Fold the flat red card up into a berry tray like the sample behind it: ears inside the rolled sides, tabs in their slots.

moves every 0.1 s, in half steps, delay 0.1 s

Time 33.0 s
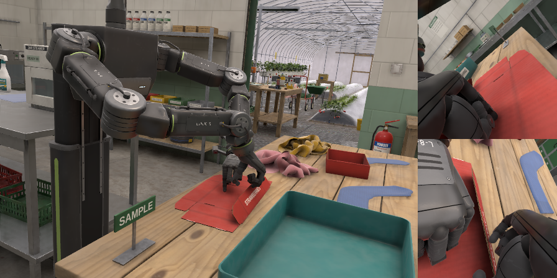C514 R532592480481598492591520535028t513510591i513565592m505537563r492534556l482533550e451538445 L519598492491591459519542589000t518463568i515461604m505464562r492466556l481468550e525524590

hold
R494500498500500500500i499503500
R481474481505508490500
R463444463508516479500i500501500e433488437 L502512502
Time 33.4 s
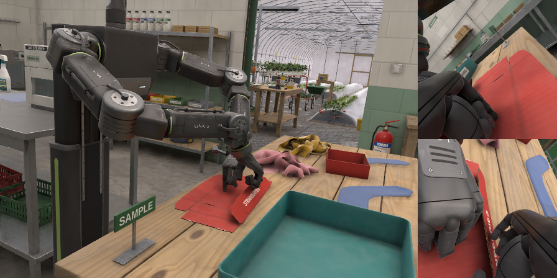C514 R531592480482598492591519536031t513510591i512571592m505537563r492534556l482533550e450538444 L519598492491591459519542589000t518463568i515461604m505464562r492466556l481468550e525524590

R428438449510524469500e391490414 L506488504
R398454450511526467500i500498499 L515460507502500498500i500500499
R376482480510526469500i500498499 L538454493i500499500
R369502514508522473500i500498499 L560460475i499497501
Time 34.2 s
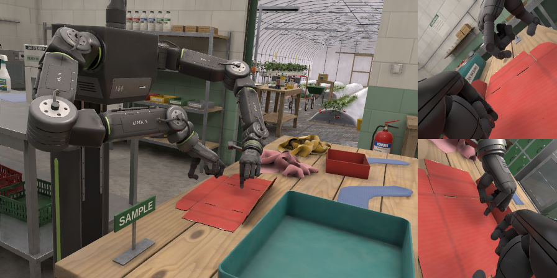C514 R500589485510599501599490514029t513510591i513568591m505537563r492534556l482533550e416545430 L535593486491591460520541589000t518463568i515461604m505464562r492466556l481468550e526517579

R492544599502508496500 L513532493
R507542596500506496500 L502530500i500499501
R510532571500504498500 L500526502
L498524502
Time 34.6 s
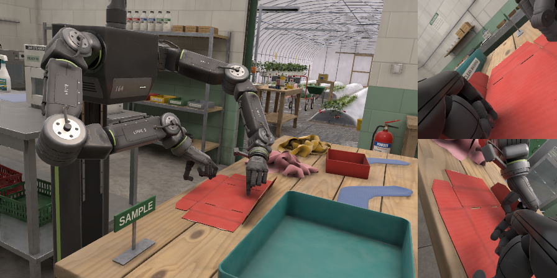C514 R501595498512599501599488511029t513510591i513568591m505537563r492534556l482533550e420556440 L536598485491591460519541589000t518463568i515460605m505464562r492466556l481468550e525521576

L498518500i500501500
hold
hold
R502500500
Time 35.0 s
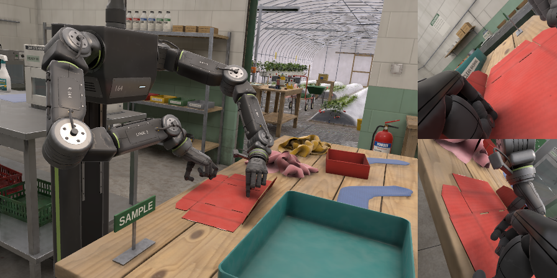C514 R501596500512599501599488510029t513510591i513568591m505537563r492534556l482533550e421557441 L536598485492591459519542589000t518463568i515460605m505464562r492466556l481468550e525522576

hold
hold
R504512502
R506524504e502504506
R506532504e503506508
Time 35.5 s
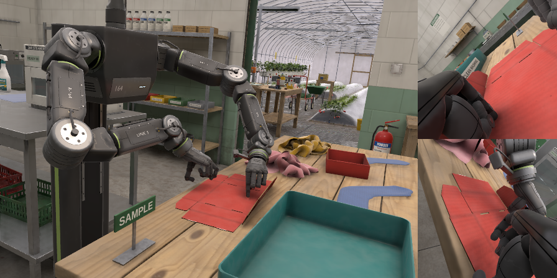C514 R501597500512599501599488510029t513510591i513568591m505537563r492534556l482533550e421557442 L536598485491591459519542589000t518463568i515460605m505464562r492466556l481468550e525522576

R506530502 Li499500500
R506520498
R510510495
R513506491
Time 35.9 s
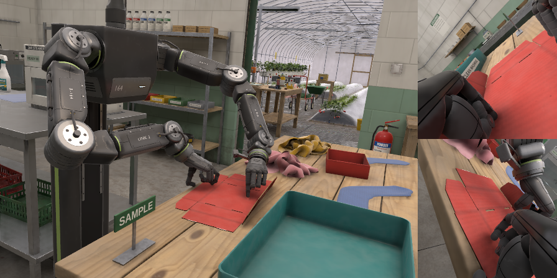C514 R502601500512599501599488510029t513510591i513568591m505537563r492534556l482533550e422558443 L536598485492591459519542589000t518463568i514459605m505464562r492466556l481468550e525522576

R517506491
R517506491
R513504491
R510500493
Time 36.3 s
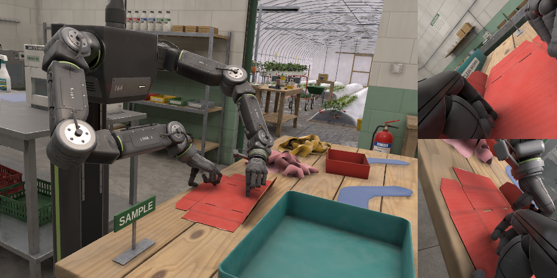C514 R504600499511599501599489510031t514509591i513568591m505537563r492534556l482533550e423557443 L536598485492591459519542589000t518463568i514459605m505464562r492466556l481468550e525522576

R508498493t498502500
R508494495 Li500501500
R506488496t496503499
R508482495t496504499
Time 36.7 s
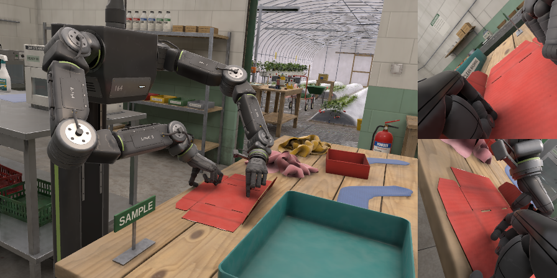C514 R505600499511599501599489510032t515508592i513568591m505537563r492534556l482533550e423557442 L536598485492591459519542589000t518463568i514459605m505464562r492466556l481468550e525522576

R510476495500500498500t495504498
R513468493500500496500t495505498 Li500502499
R519464488502500494500
R525460486501500490500t495505498 Li500503499
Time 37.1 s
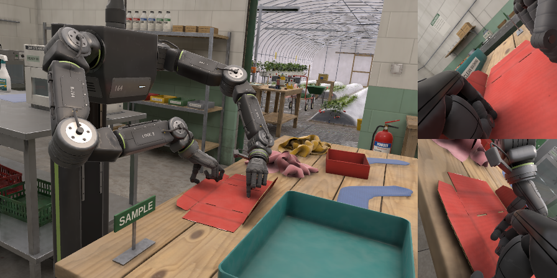C514 R506596499513599501599487510031t514509592i513568591m505537563r492534556l482533550e424556442 L537598485492591459519542589000t518463568i514458605m505464562r492466556l481468550e525522576

R531462482501500486500t495506497 Li500501499
R536468479500500480500
R540476477502500474500 Li500504499
R546486474502500470500 Li501506498
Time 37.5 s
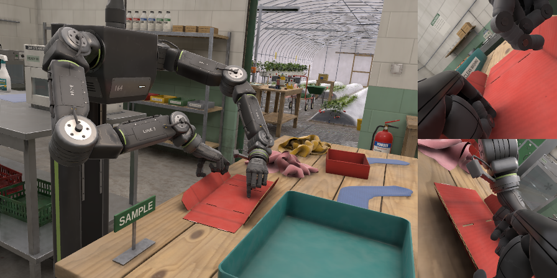C514 R511589496522598502597478509027t512513590i513568591m505537563r492534556l482533550e425555441 L537598485492591459519542589000t518463568i514455606m505464562r492466556l481468550e525523576

R546498474504500468500e486506499 Li501507498
R544502476504500468500t499500499e486510503
R538508479504498472500t500499500e487514507 Li501507498
R533512481502500476500t500498500e487518513
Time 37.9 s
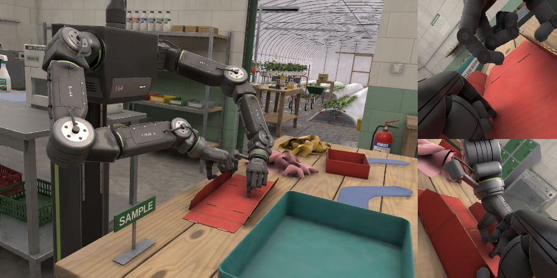C514 R519589492538592504592462509026t510514589i513568591m505537563r492534556l482533550e422556441 L537598485492591459519542589000t518463568i514456606m505464562r492466556l481468550e525522576

R525516486501500482500t501498500e489518515 Li501508498
R515514491t501498500 Li502510497
R508510495t501497500
R504506498 Li502510496
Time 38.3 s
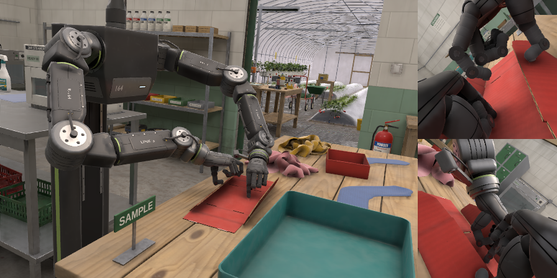C514 R523591491545589504589455509027t512513590i513568591m505537563r492534556l482533550e421558443 L537598485492591459519542589000t518463568i514458605m505464562r492466556l481468550e525522576

Rt501497500 Li501508497
Li501508497
hold
Rt501498500
hold
R502502498
R504502496
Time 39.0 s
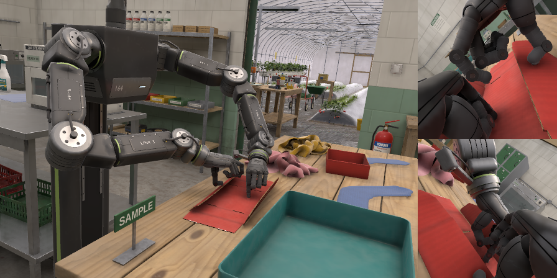C514 R523592490545589504589455509030t513510591i513568591m505537563r492534556l482533550e421558443 L537598484492591459519542589000t518463568i514459605m505464562r492466556l481468550e525522576

R501492484500502502500t500499500
R493474466501502508500
R484458451499502514500t500494504i500506505
R477452442499502518500t499488510i500511512
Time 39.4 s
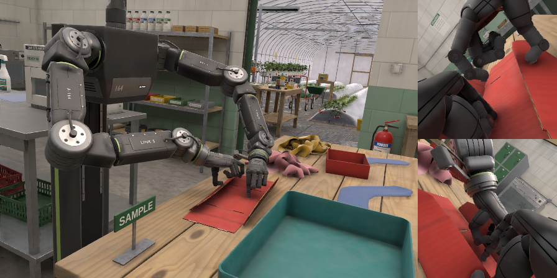C514 R523590487543590504590457508031t514509591i513568592m505537563r492534556l482533550e421555439 L537598484492591459519542589000t518463568i514459605m505464562r492466556l481468550e525522576

R473456436498504520500t497483512i500516512 L494498506
R469464432498506522500t494484507i500512507 L494468506502502500500
R465474437498510524500t497491502i500507502 L479454514
R457482443498512526500t500497499i500504499 L452456524i501505497
